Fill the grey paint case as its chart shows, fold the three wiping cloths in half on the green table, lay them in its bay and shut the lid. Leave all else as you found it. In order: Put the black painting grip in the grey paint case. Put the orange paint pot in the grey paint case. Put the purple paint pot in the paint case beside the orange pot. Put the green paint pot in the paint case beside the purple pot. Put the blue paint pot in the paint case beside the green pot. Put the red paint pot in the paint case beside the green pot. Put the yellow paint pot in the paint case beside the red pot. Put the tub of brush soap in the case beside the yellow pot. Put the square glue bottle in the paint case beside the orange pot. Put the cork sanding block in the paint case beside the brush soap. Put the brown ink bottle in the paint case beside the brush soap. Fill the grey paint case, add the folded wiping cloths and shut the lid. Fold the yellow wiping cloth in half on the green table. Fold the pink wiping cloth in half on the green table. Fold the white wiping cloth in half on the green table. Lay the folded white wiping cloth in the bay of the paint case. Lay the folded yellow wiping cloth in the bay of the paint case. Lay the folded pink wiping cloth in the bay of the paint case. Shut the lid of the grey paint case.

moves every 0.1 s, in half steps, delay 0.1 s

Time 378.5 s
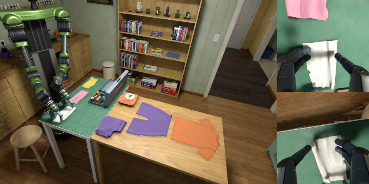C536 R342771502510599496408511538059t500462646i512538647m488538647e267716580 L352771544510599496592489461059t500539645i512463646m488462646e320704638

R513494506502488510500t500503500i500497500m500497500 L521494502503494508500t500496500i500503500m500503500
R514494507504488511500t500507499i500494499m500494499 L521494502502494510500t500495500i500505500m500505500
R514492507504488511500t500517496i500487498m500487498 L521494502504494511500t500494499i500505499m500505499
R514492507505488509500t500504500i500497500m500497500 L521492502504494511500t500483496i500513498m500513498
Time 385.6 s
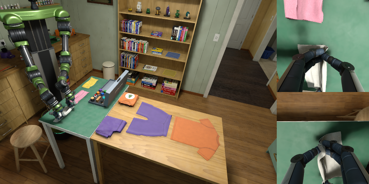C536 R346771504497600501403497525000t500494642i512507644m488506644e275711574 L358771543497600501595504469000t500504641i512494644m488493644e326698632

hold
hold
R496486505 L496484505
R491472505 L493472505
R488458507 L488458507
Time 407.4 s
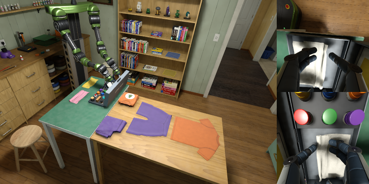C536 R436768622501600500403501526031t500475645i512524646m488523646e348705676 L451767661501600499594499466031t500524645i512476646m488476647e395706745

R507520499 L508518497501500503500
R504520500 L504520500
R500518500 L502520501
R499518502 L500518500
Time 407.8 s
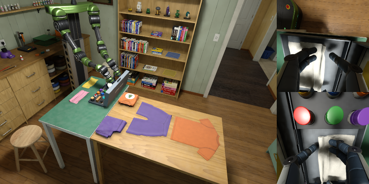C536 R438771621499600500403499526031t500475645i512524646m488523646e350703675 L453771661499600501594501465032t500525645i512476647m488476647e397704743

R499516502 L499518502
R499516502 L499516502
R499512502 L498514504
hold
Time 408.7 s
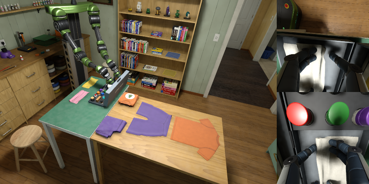C536 R438775621499600500403499526031t500475645i512524646m488523646e351702674 L453775660499600500594501465032t500525645i512476647m488476647e397703742

L491498505
R491498505 L488498505
R490498506 L488498507
R488500505 L488498507
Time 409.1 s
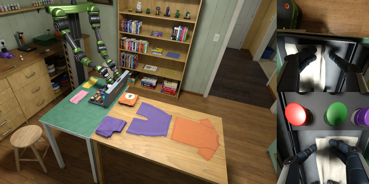C536 R437775622499600500403499526031t500475645i512524646m488523646e351703675 L452775661499600500594501465032t500525645i512476646m488476647e397704743

R488498505 L486498506
R488498505 L486498506
R490498506 L486498506
R490498506 L486498506
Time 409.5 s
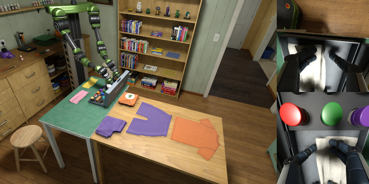C536 R436775622499600500403499526031t500475645i512524646m488523646e349704675 L450775662499600500594501465032t500525645i512476646m488476647e395705744

R490498506 L486498506
R488498505 L486498506
R488498505 L486498506
R489498504 L486500506
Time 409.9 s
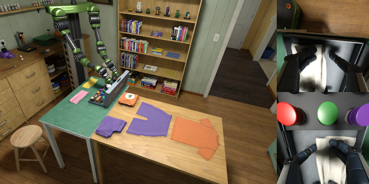C536 R434775623499600500403499526031t500475645i512524646m488523646e348705676 L448775662499600500594501465032t500525645i512476646m488476647e394706745

R491498505 L486498506
R491498505 L486498506
R491498505 L488498505
R491498505 L490498506
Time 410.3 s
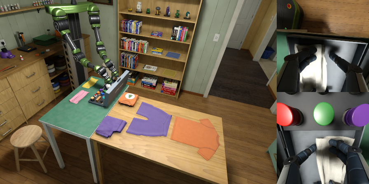C536 R433775623499600500403499526031t500475645i512524646m488523646e346706677 L446775663499600500594501465032t500525645i512476646m488476647e393707746

hold
hold
hold
hold
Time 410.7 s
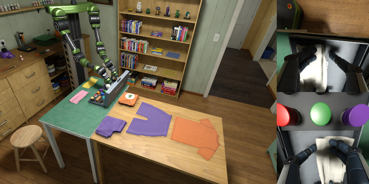C536 R432775623499600500403499526031t500475645i512524646m488523646e345707677 L445775663499600500594501465032t500525645i512476646m488476647e392708747

hold
Rt500503500i500497500m500497500 Lt500497500i500503500m500503500
Rt500505500i500496500m500496500 Lt500495500i500505500m500505500
R501498503i500496500m500495500
Rt500505500i500496500m500495500 Lt500495500i500505500m500505500
Rt500505500i500496500m500495500 Lt500495500i500505500m500505500
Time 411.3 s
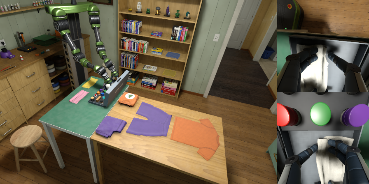C536 R432775623499600500403499526024t500479645i512521646m488520646e345707677 L445775663499600500594501465024t500521645i512480646m488480647e392708747

R499498502t500505500i500496500m500495500 Lt500495500i500505500m500505500
Rt500505500i500496500m500495500 Lt500495500i500505500m500505500
Rt500505500i500496500m500495500 Lt500495500i500505500m500505500
Rt500505500i500496500m500495500 Lt500495500i500505500m500505500
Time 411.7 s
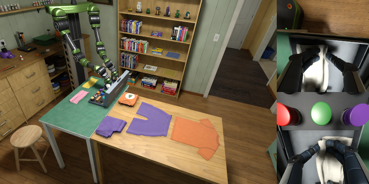C536 R432775623499600500403499526013t500485645i512516646m488514647e346707677 L445775663499600500594501465013t500515645i512486647m488486647e392708747

Rt500505500i500496500m500495500 Lt500495500i500505500m500505500
R499498502t500505500i500496500m500495500 Lt500495500i500505500m500505500
Rt500505500i500496500m500495500 Lt500495500i500505500m500505500
Rt500505500i500496500m500495500 Lt500495500i500505500m500505500
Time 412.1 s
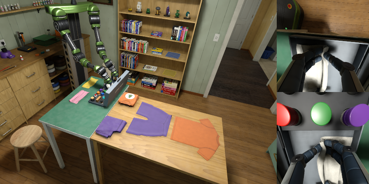C536 R432775623499600500403499526002t500491645i512511646m488509647e346707677 L445775663499600500594501465001t500509645i512491647m488492647e392708747

Rt500505500i500495500m500494500 Lt500495500i500505500m500505500
Rt500506499i500495500m500494499 Lt500494500i500506500m500506500
Rt500502499i500494500m500493499 L499500502t500494497i500505498m500505498
Ri500493499m500497498 Lt500483491i500514493m500514493
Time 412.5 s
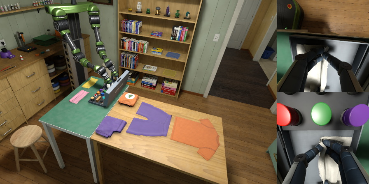C536 R432775623499600500403499526000t500493647i512509647m488506648e346707677 L445774663499600500594501465000t500507647i512494648m488494648e392708747

Ri500492499 Lt500474484i500522488m500522488
Rt500508496i500495497m500493497 Lt500471482i500523487m500524487
Rt500518491i500488494m500486494
Rt500526484i500481489m500479489 Li500522488
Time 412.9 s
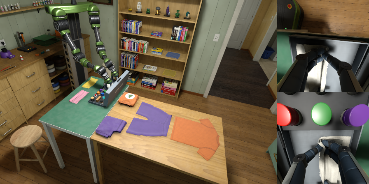C536 R432775623499600500403499526000t500492647i512506648m488505647e346707677 L445775663499600500594501465000t500505646i512496647m488496647e392708747

Rt500529482i500479488m500477487
Rt500528483m500477488
L501500503
hold
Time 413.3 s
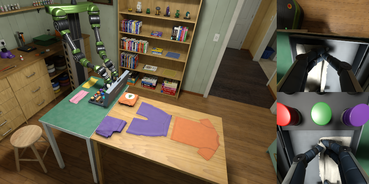C536 R432775623499600500403499526000t500494646i512506647m488504647e346707677 L445775663499600500594501465000t500505646i512496647m488496647e392708747

R502498501 L502500501
L502500501
R503500499 L504500502
R503500499 L504500500
R503500499
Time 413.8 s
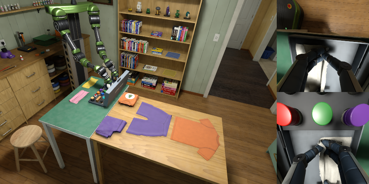C536 R433775623499600500403499526000t500494646i512506647m488504647e346707677 L446775663499600500594501465000t500505646i512496647m488496647e392708747

R503500499 L504500500
R504500500
L504500500
hold
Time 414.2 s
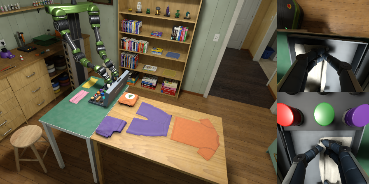C536 R433775623499600500403499526000t500494646i512506647m488504647e347706677 L446775663499600500594501465000t500505646i512496647m488496647e393707746

R502500501 L504500502
R502500501 L504500502
hold
R502500501 L504500502
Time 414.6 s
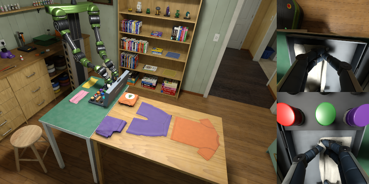C536 R434775623499600500403499526000t500494646i512506647m488504647e347706676 L447775663499600500594501465000t500505646i512496647m488496647e393707746

R503500499
hold
L502500501
hold
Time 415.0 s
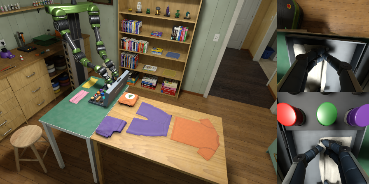C536 R434775623499600500403499526000t500494646i512506647m488504647e348705676 L447775663499600500594501465000t500505646i512496647m488496647e393707746

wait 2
R499494502 L499494502
R499488502 L499488502
R499480502 L499480502
R499474502 L499474502
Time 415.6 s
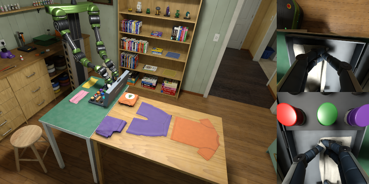C536 R434775623499600500403499526000t500494646i512506647m488504647e348705676 L447775662499600500594501465000t500505646i512496647m488496647e393707746

R498470504 L498472504
R499470502 L498470504
R499472502 L498474504
R499476502 L499476502
